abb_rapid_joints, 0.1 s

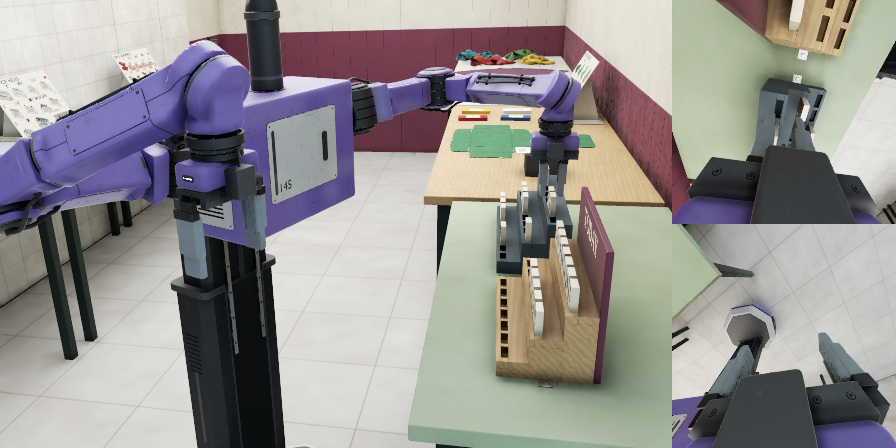R joints 79 99 131 125 -10 -148 90, 328 -408 330, 0 0 -100, 0 -100 0, 94. L joints 101 86 82 105 -51 -114 -10, 445 449 194, 0 0 -100, -92 -39 0, 26. Torso joints 742. Base. Camera 908 -959 648, -56 75 -34, 81 58 -4
T_ROB_R: MoveAbsJ [78.9,99.3,130.6,124.6,-10.1,-148.4,90.5], vmax, fine, tool0;
T_ROB_R: g_MoveTo 94.0;
T_ROB_L: MoveAbsJ [101.3,85.9,82.4,105.4,-50.6,-113.9,-9.8], vmax, fine, tool0;
T_ROB_L: g_MoveTo 25.8;
Set_torso [742.3];
Set_base [0.0,0.0,0.0];

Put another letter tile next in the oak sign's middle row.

T_ROB_R: MoveAbsJ [78.8,99.2,130.6,124.6,-10.1,-148.4,90.5], vmax, fine, tool0;
T_ROB_L: MoveAbsJ [100.7,89.8,80.9,101.8,-53.4,-111.6,-18.4], vmax, fine, tool0;
Set_base [0.0,-0.1,0.0];
